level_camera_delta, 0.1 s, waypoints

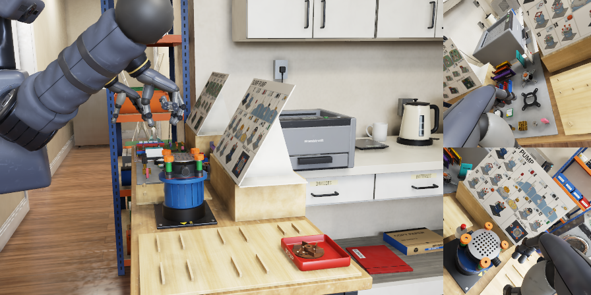R -151 153 1097, 0 100 0, 88 0 48, 44, tips 15 17 124, 24 76 125, 7 76 126, -10 40 66, -21 40 60. L -321 206 1516, 0 100 0, -85 0 -53, 96, tips 15 12 123, 21 -106 124, 4 -106 125, -13 -107 122, -28 -104 102. Base. Camera 446, 0 20 98, 100 1 0

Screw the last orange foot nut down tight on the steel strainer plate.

done
